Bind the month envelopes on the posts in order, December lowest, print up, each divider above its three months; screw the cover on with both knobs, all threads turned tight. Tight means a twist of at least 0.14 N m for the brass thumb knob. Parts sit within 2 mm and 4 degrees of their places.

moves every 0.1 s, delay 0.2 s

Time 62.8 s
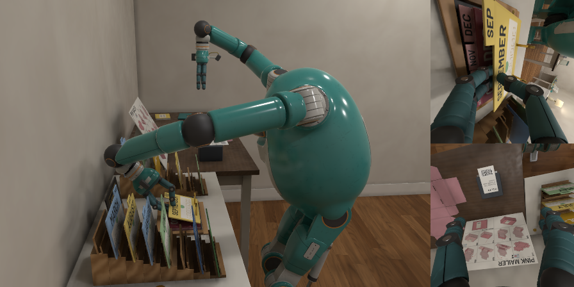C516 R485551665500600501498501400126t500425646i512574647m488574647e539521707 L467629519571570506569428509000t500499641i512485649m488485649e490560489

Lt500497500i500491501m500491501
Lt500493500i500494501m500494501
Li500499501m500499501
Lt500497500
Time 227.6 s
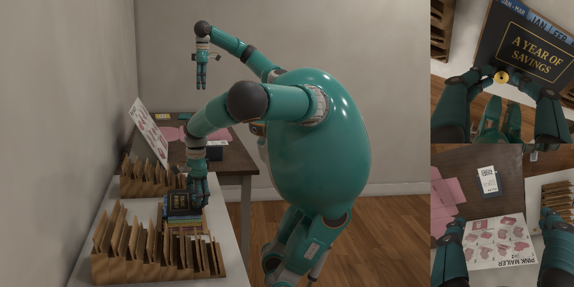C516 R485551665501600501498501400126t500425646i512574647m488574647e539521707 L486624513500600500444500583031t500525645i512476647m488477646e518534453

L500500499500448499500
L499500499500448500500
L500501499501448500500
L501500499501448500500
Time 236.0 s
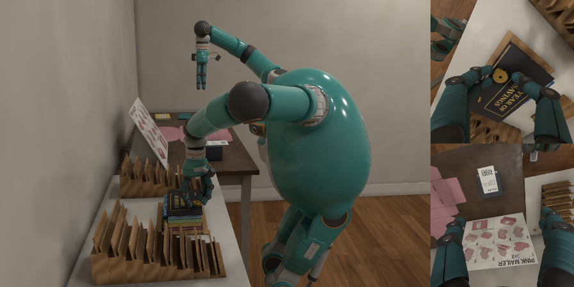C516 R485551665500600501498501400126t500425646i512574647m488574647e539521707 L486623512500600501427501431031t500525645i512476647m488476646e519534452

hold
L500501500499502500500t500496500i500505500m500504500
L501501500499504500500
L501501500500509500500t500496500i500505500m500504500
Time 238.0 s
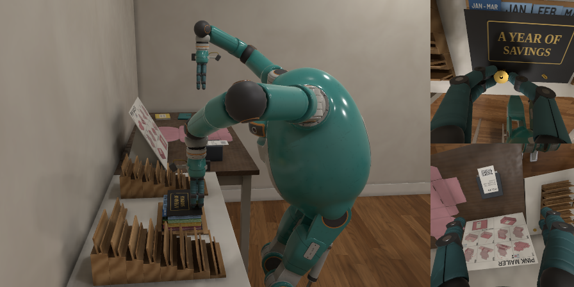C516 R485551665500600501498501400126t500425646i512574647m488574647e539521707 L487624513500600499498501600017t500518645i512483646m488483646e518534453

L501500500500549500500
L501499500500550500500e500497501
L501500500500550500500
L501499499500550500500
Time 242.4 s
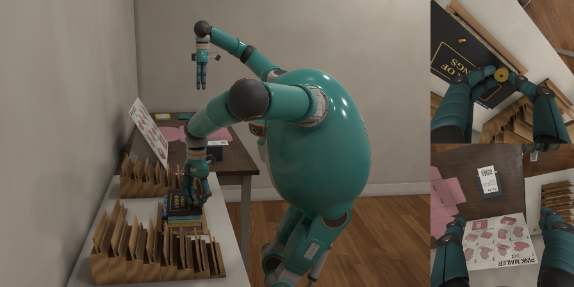C516 R485551665500600501498501400126t500425646i512574647m488574647e539521707 L486624512500600500573500432018t500518645i512481647m488485646e519533453

L501499502500456500500t500504500i500496500m500497500
L501500501501451499500t500505500m500494500
L500500500501449499500t500503500m500494500e501499499
L499500500500448500500
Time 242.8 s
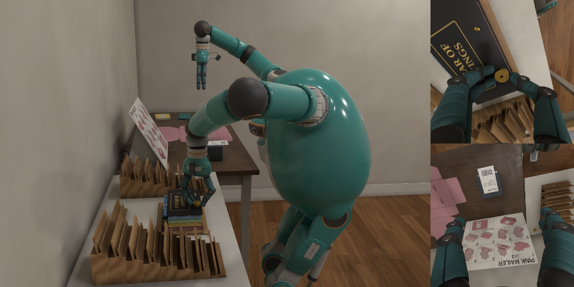C516 R485551665500600501498501400126t500425646i512574647m488574647e538521707 L487623513500600500596500471025t500522645i512478647m488481646e518532453

L499500501500448500500m500498500
L500501501500452500500
L500500501500470500500
L500500501500489500500
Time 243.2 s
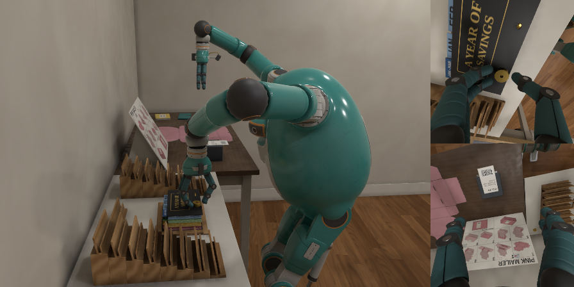C516 R485551665500600501498501400126t500425646i512574647m488574647e539521707 L487623513500600500589500546031t500525645i512476647m488476646e518533453

L500500500
Li500500499
Lt500496500i500506499m500503500
L501501500501501500500m500510500
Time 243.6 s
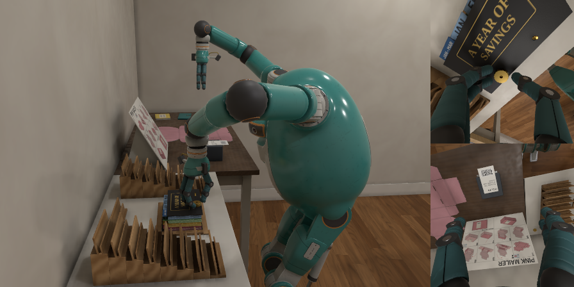C516 R485551665500600501498501400126t500425646i512574647m488574647e539521707 L487623513500600500573500569031t500525645i512476647m488476646e518533453

L501502500t500495500i500505500
L500501500500502500500t500496500i500504500m500504500
L500500500500503500500t500496500i500504500m500499500e500497500
L501500500500506500500t500497499i500502499m500503499e499496502
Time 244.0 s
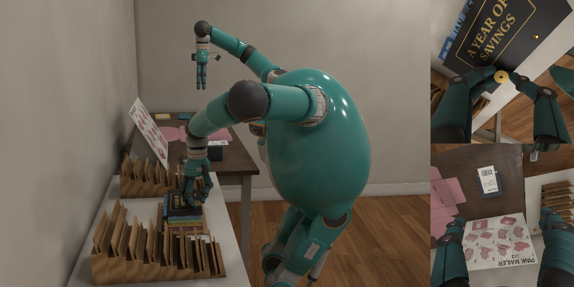C516 R485551665500600501498501400126t500425646i512574647m488574647e539521707 L487624513500600500573500568021t500520645i512481646m488482647e518534453

L501500500500510500500t500490496i500507497m500510497
L501500499500513500500t500486494i500511496m500514495
L500500499500515500500
L500500499500515500500t500486495i500513496m500513496
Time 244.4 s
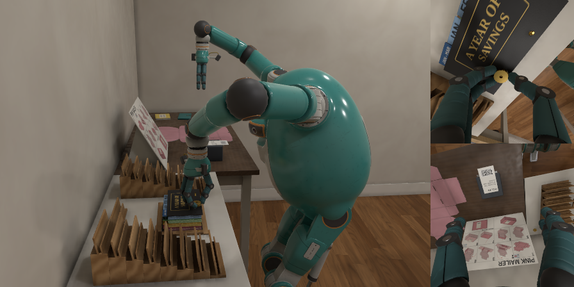C516 R485551665500600501498501400126t500425646i512574647m488574647e538521707 L487624513500600500581500559018t500518645i512482646m488483646e518532453

L501500499500516500500t500484493i500514495m500513495
L501500499500516500500t500482492i500516494m500514495
L500500499500515500500t500481491i500517493m500515494
L500500499500510500500m500514495
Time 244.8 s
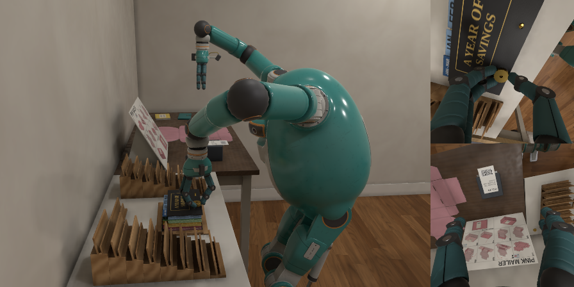C516 R485551665500600501498501400126t500425646i512574647m488574647e538521707 L487624513500600500592500539017t500518645i512482646m488485646e519533453

Li500518493m500512495
hold
hold
L500500500500504500500
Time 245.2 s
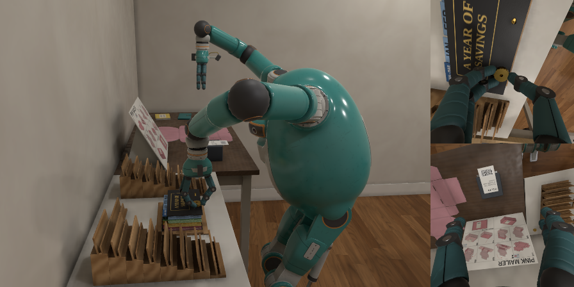C516 R485551665500600501498501400126t500425646i512574647m488574647e538521707 L487624512500600500596500528015t500517644i512482646m488487645e519533452

L500500500500508500500
L500500499500511500500
L500500499500513500500
L500499499500515500500i500519492m500509496
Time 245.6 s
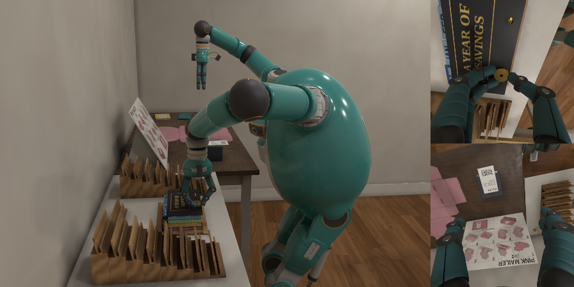C516 R485551665500600501498501400126t500425646i512574647m488574647e538521707 L487624512500600501598500520015t500517644i512482646m488488645e519533452

L500499499499514500500
L499500499499509500500
Lt500482492i500521492m500507497
hold
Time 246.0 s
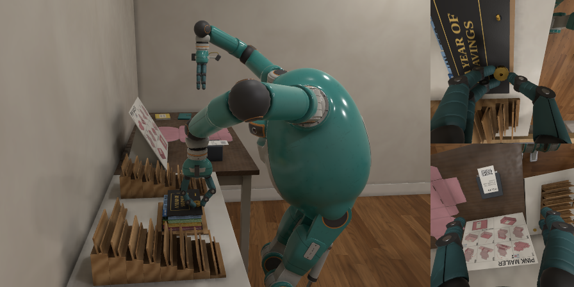C516 R485551665500600501498501400126t500425646i512574647m488574647e538521707 L487624511500600500600500501014t500517644i512481646m488489645e519533452

Lt500487495i500517494m500501500
Lt500488496m500500501
hold
L500499502500499500500t500493498i500509498m500501500
L500499504500496500500t500500499i500501500m500501499
L500499505501487500500t500501499i500499500m500499499e497497503
L500499504501473500500t500502499i500498499m500498499
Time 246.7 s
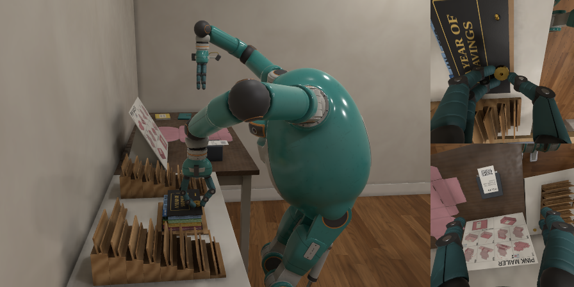C516 R485551665500600501498501400126t500425646i512574647m488574647e538521707 L487624511500600500600500500015t500517645i512481647m488490645e519533452

L500499503500461500500t500503499i500496499m500497499
L500499503500453500500t500504500i500495500m500492500
L500499502501449500500t500505501i500498500m500490500
L499500501501448500500m500490501e500499500
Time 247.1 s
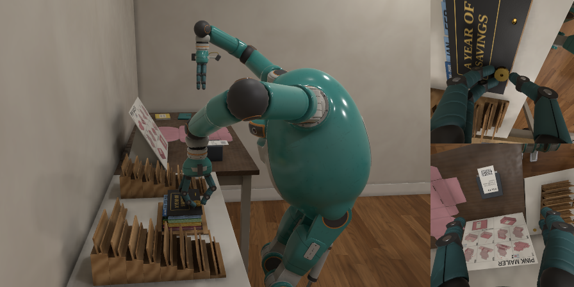C516 R485551665500600501498501400126t500425646i512574647m488574647e538521707 L487623513500600500593500536021t500521644i512478646m488486645e518533453

L499500500500448499500t500502501m500494501
L499500500500448499500m500499501
L500501500500460500500
L500500500500481500500
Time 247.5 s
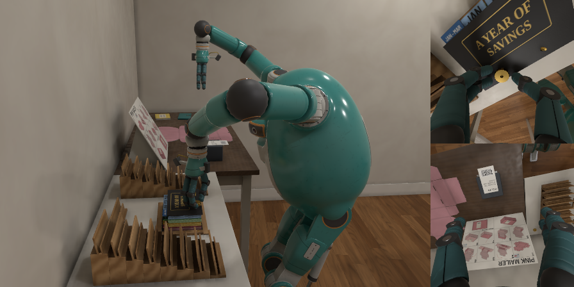C516 R485551665500600501498501400126t500425646i512574647m488574647e539521707 L487623513500600500541500591032t500525645i512476646m488475646e518533453

L500500500
hold
hold
hold
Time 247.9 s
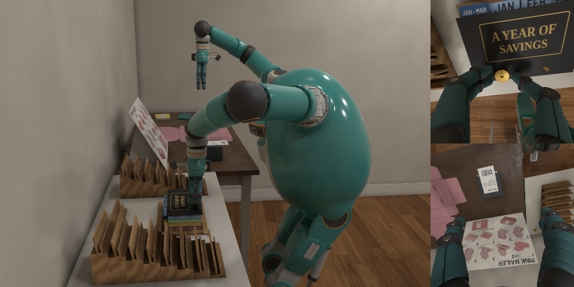C516 R485551665500600501498501400126t500425646i512574647m488574647e538521707 L487623513500600500506500600032t500525645i512476646m488476646e518534453

Lt500496500i500504500m500504500
L500501501500501500500t500490500i500510500m500505500
L500501501500502500500t500496500i500504500
L500500500500503500500t500496500i500504500m500505500
L501500500500506500500t500501500i500499500m500505500
L501500500500509500500m500505500e499496502
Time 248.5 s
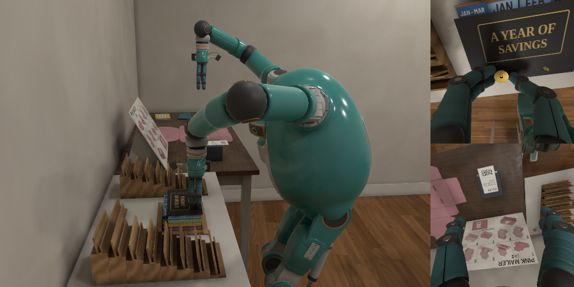C516 R485551665500600501498501400126t500425646i512574647m488574647e538521707 L487624514500600500508500600021t500520645i512481647m488480646e518534453

L501500500500512500500t500492497i500506498m500504498
L501500500500515500500t500483494i500512496m500509496
L501500499500516500500t500487495i500510497m500507497
L501500499500516500500t500487495i500511496m500508497
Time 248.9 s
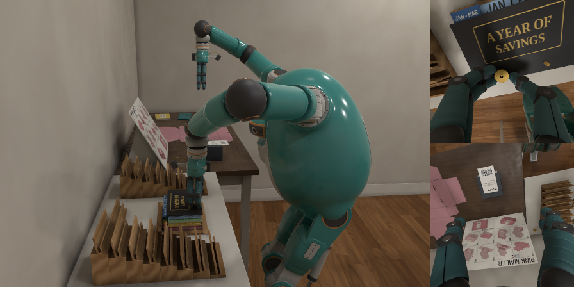C516 R485551665500600501498501400126t500425646i512574647m488574647e538521707 L487623513500600500521500598020t500520645i512481647m488483647e518533453

L501500499500516500500t500486494i500513496m500509497
L501500499500515500500t500484493i500515495m500510496
L500500499500509500500t500482492i500517494m500511496
Lt500481491i500518493
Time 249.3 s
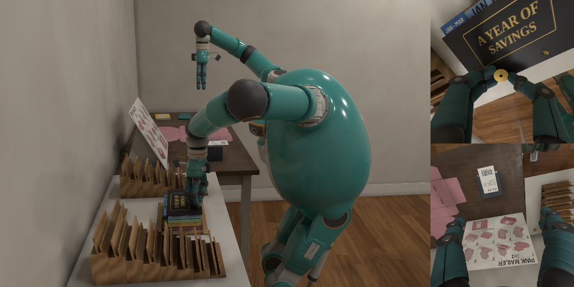C516 R485551665500600501498501400126t500425646i512574647m488574647e538521707 L487624513500600500543500590016t500517645i512482646m488485646e518533453

Lm500510496
hold
L500499500500501500500
L500499500500503500500
L500500500500504500500
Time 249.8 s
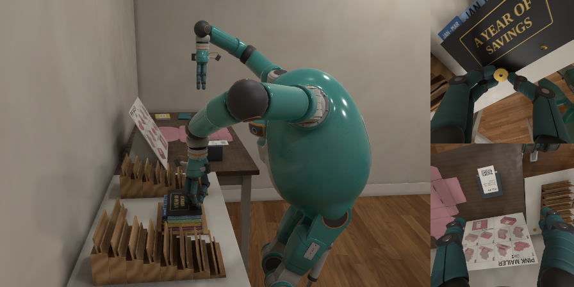C516 R485551665500600501498501400126t500425646i512574647m488574647e538521707 L487624513500600500550500587016t500517644i512481646m488486645e518533453

L500500500500505500500
L500499500500505500500
hold
Lt500481492i500520492
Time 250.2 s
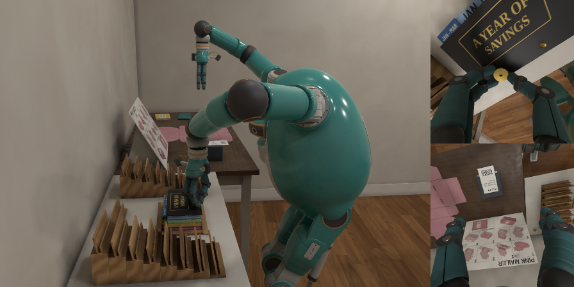C516 R485551665500600501498501400126t500425646i512574647m488574647e538521707 L488624513500600500555500584015t500517644i512481646m488487645e518533453

L500500501500501500500
hold
Lt500486494i500516494m500507497
L500499501500499500500t500495498i500506498m500502499
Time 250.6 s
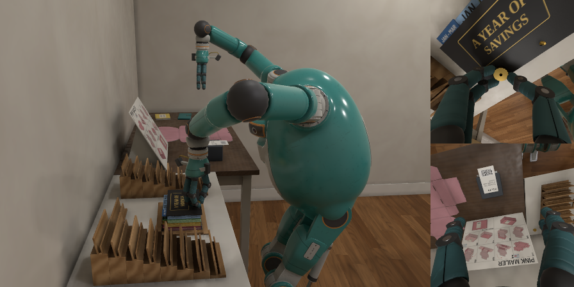C516 R485551665500600501498501400126t500425646i512574647m488574647e538521707 L488624513500600500556500583015t500516644i512481647m488487645e518533453

L500499501500498500500t500501500i500499500m500499500
L499499501501498500500t500502500i500499500m500498500
Lt500503500i500498500m500497500
Lt500504500i500497500m500497500
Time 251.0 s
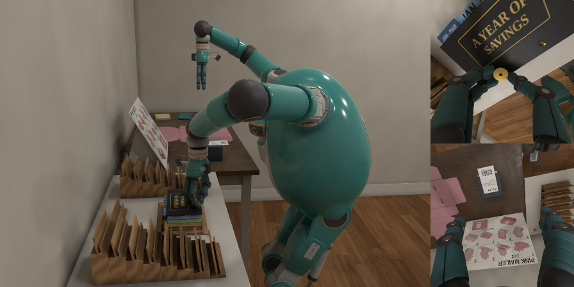C516 R485551665500600501498501400126t500425646i512574647m488574647e538521707 L488624513500600500555500583018t500518645i512479647m488485646e518533453

Lt500512500i500490499m500486500
Lt500510501i500492500m500484501
Lt500508501i500495500m500489501
L501500499m500496500
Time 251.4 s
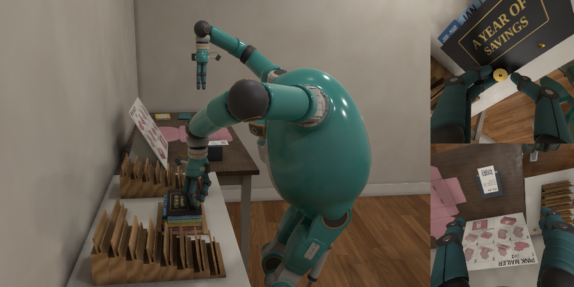C516 R485551665500600501498501400126t500425646i512574647m488574647e539521707 L487623513500600501555499584033t500526645i512473646m488477646e519533453

L501501499
hold
hold
hold
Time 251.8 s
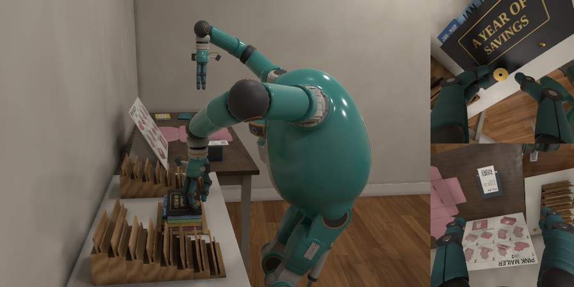C516 R485551665500600501498501400126t500425646i512574647m488574647e538521707 L488624513500600501555499584043t500531646i512470647m488470646e519533452

L500489500
L500478500499497500500
L500473500500480500500
L500473500500463500500e508486498
L500475500500454500500e507486499
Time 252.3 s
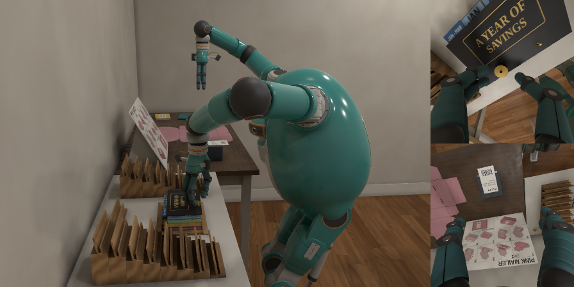C516 R485551665500600501498501400126t500425646i512574647m488574647e538521707 L488619513500600500553500585043t500531646i512470647m488470646e520531452

L501478500500454500500
L501481500500464500500
L500484500500475500500
L499491500500487500500
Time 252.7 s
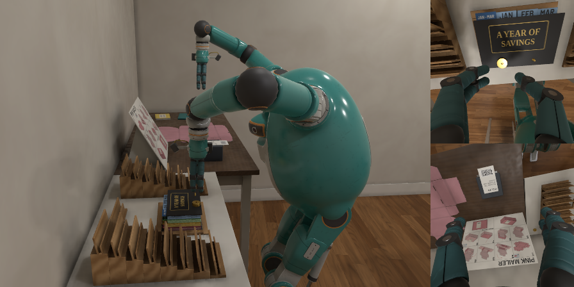C516 R485551665500600501498501400126t500425646i512574647m488574647e539521707 L488608513499600500494500600043t500531646i512470647m488470646e523526451

hold
L500500500
hold
B500500499
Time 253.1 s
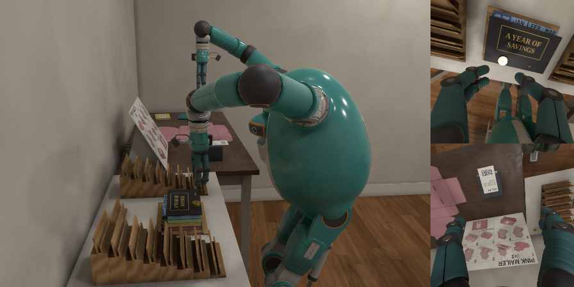C516 R485551665500600501498501400126t500425646i512574647m488574647e539521707 L488604513499600500471500596043t500531646i512470647m488470646e525525451

B499499493
B498497483
B497495470
B497494457
B496492447
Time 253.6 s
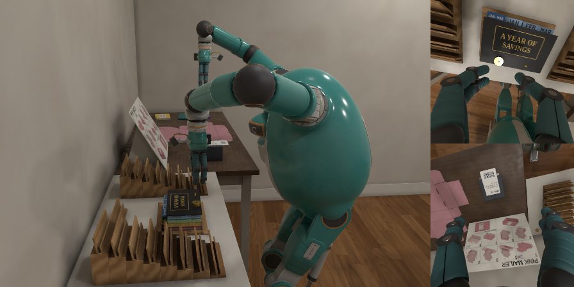C516 R489551669501600501495501400126t500425646i512574647m488574647e542521709 L486604517499600500474500597043t500531646i512470647m488470646e522525453

B494491439
B493490432
B493489427
B493489425
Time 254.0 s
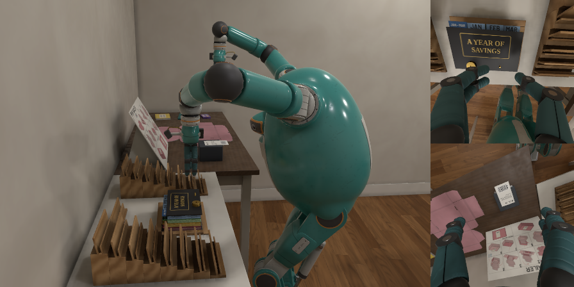C516 R508551686501600501478501402126t500425646i512574647m488574647e565521716 L479604537499600500491500600043t500531646i512470647m488470646e506525466

B493489425
B493489427
B493490431
B494491437
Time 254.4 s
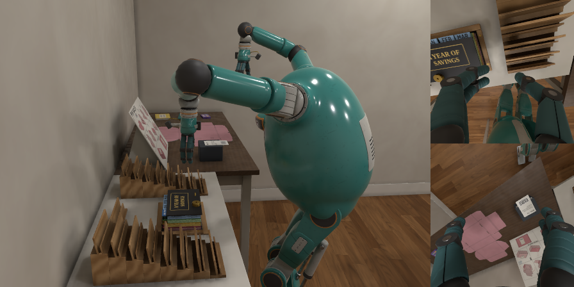C516 R538551704501600500456501410126t500425646i512574647m488574647e600521720 L477604565499600500514500599043t500531646i512470647m488470646e486525491

B495492446
B496493456
B497495467
B498497479
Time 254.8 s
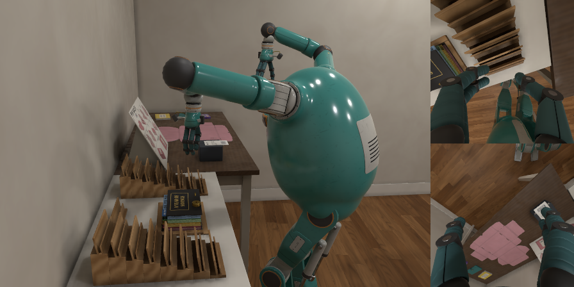C516 R565551713501600500441501419126t500425646i512574647m488574647e630521717 L479604588499600500532500595043t500531646i512470647m488470646e474525514

hold
hold
hold
hold
